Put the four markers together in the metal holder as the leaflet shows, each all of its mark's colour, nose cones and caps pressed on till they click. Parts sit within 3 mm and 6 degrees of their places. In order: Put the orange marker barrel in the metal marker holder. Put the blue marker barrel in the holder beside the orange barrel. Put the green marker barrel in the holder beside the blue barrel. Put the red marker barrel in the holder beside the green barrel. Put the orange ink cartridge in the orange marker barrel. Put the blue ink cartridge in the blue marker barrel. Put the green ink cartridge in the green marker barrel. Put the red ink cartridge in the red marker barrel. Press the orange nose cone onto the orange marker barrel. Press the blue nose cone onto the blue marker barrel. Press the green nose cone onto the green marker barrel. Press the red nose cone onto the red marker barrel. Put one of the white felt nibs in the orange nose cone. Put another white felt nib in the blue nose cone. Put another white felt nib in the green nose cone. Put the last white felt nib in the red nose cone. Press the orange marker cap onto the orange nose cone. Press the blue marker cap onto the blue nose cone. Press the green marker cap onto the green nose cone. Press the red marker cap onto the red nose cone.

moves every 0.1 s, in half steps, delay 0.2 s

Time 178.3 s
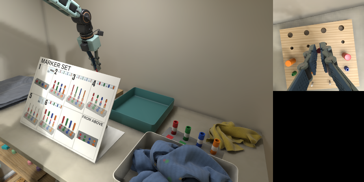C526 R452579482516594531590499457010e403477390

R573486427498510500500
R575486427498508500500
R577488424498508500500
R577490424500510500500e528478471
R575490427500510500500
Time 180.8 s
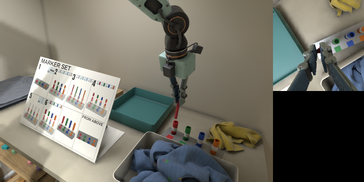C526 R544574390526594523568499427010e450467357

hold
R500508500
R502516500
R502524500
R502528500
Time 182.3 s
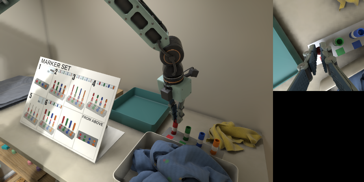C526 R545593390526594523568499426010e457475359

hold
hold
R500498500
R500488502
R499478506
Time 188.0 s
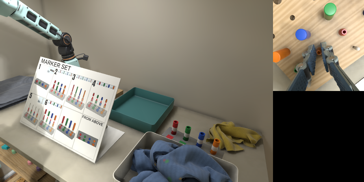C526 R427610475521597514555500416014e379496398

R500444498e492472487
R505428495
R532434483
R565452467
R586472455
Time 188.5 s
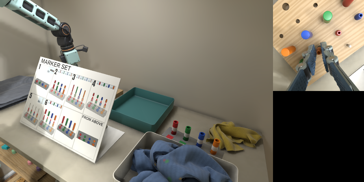C526 R429595474521597514555500416014e379487394

R591480450
R593488450
R595490450
R593490450e547484492
R593490450
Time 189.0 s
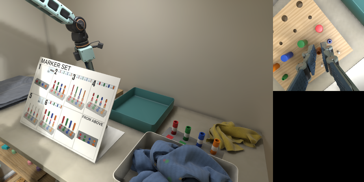C526 R454590461521597514555500416014e393478391

R591492450
R593494448
R593494448
R591494448
R592494444
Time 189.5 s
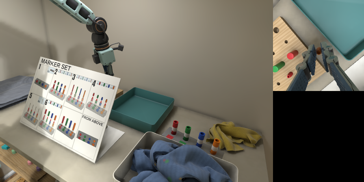C526 R479588446521597513555500416014e408474387

R592494442
R588494443502502500500e554500485
R589494440
R587496439
R587496437500500498500
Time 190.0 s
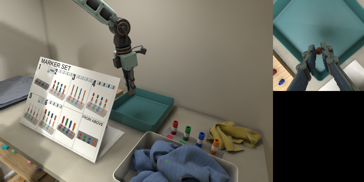C526 R504586430521597514554500416014e424473383

R582498435
R582496433
R582498432
R581498430
R579498430e552516473
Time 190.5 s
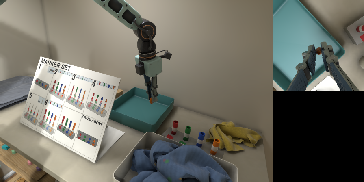C526 R527585412521597513554499416014e440475375

R579496428e552518473
R577498428e554520469
R579500428e555522464
R577500428e555526462
R577500426e554530460
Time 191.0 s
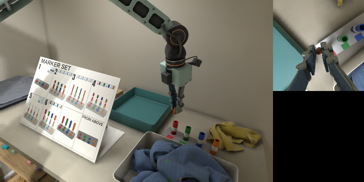C526 R549585392521597513554500416014e455480367

R577500426e556536458
R575500429e554540459
R568502436
R558504446
R544504460
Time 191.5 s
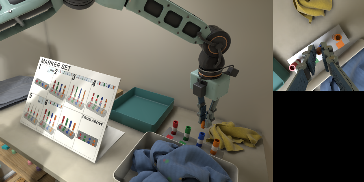C526 R567585374521597513554500416014e468489358

R528504475
R512502490
hold
R500500500
hold
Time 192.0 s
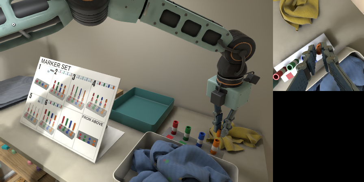C526 R575586367521597513554500416014e476496350

hold
R502506500
R502512502498500502500
R502518502
R502518502
R502516500
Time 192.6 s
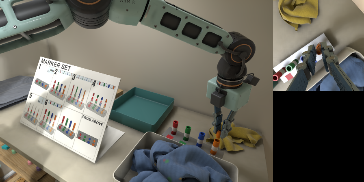C526 R576588367520597512554499416014e477499351

R500514500
R500510500
hold
hold
hold
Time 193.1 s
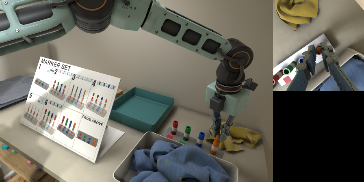C526 R576592367520597512554499416014e477500351

R500508500
R500516500
R500520500
R500522500
R500524500500500502500
hold
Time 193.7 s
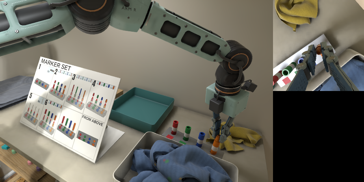C526 R576593367521597513554499416014e477501351

R498512498
R498502498
hold
R498500500
hold
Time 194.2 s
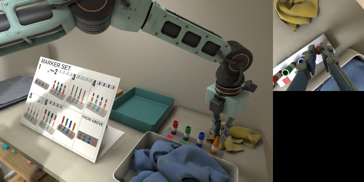C526 R576593367521597513554500416014e477501350

R500500500
R500500500500500500516
hold
hold
hold
R502498500
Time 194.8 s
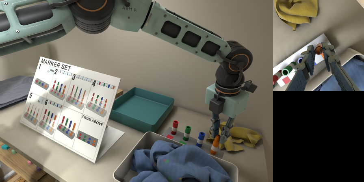C526 R576593367520597513554500416029e477500350

R502490500
R500476500
R498452500
R491438506
R467450532
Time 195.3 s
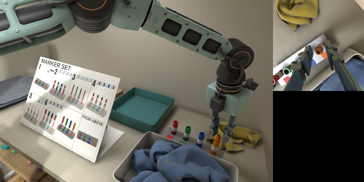C526 R576589367521597513554500416030e477498350

R441472561
R426490577
R423498574e440456553
R421504572e442464550
R421504572e444468542
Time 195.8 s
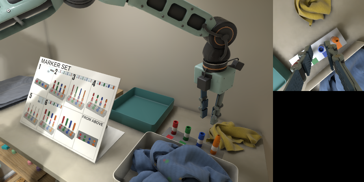C526 R563580380521597513554500416030e464484360

R419506572e444472540
R419508570
R418510568
R416510569
R416510567
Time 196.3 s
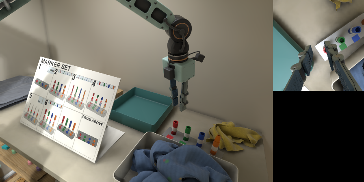C526 R541581400521597513554499416030e447476371

R416512567
R416512565
R416512565e444496530
R413512563e442498528
R413514561e443498526
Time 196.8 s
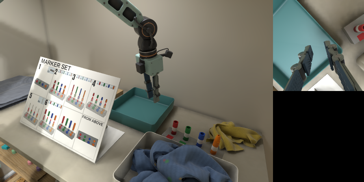C526 R520584416521597513554499416030e435473377

R411514560e445500523
R411514560e445502521
R412514557e445506521
R410514558e442508520
R410516554e444510517
